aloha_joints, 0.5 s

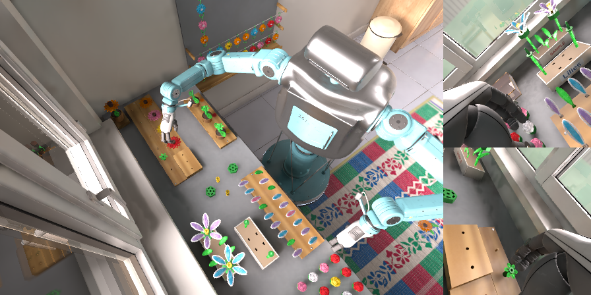R joints 12 64 9 91 77 -65 -20, 490 -508 137, -1 1 -100, 96 27 -1, 54, tips 15 12 125, 24 81 125, 7 81 125. L joints 78 81 -71 128 62 -58 39, 471 312 203, 0 0 -100, -97 25 0, 28, tips 15 -25 124, 24 -68 126, 6 -68 125. Torso joints 229. Base. Camera 841 111 1248, -35 -31 -88, -62 79 -3
[1.360, 1.418, -1.240, 2.239, 1.091, -1.018, 0.678, 0.29, 0.015, -0.025, 0.124, 0.024, -0.068, 0.126, 0.006, -0.068, 0.125, 0.212, 1.122, 0.155, 1.594, 1.339, -1.136, -0.347, 0.56, 0.015, 0.012, 0.125, 0.024, 0.081, 0.125, 0.007, 0.081, 0.125, 0.229, 0.000, 0.000, 0.000]

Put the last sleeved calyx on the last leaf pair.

[1.360, 1.419, -1.240, 2.240, 1.092, -1.016, 0.678, 0.29, 0.015, -0.025, 0.125, 0.024, -0.068, 0.126, 0.006, -0.068, 0.125, 0.694, 0.898, -0.190, 1.165, 1.162, -1.081, -0.478, 0.56, 0.015, 0.013, 0.125, 0.024, 0.081, 0.125, 0.007, 0.081, 0.125, 0.229, 0.000, 0.000, 0.000]
